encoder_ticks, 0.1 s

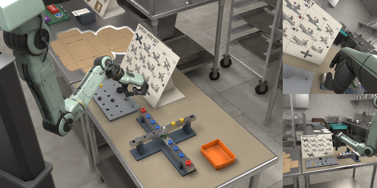R joints -1 0 108 -31 -80 47, 562 -87 127, 5 -7 -100, 66 -75 8, 9, tips 22 36 128, 23 76 130, 8 52 89, -13 49 80. Torso joints 829. Base. Camera -636 -864 1265, 66 42 -62, 50 -86 -4
2036,2050,3274,1692,1139,2587,9,22,36,128,23,76,130,8,52,89,-13,49,80,829,0,0,2048

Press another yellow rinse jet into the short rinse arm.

1984,2057,3260,1726,1174,2540,8,22,37,128,23,76,130,8,52,89,-13,49,80,829,0,0,2048
